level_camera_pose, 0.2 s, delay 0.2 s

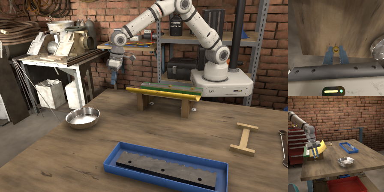R -181 421 1088, -20 98 -8, -11 -10 -99, 16. Base. Camera 529, -2 43 90, 100 4 0
R455605522480598492489490401016 B500500500

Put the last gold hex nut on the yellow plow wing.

R469591522467593485508487401008
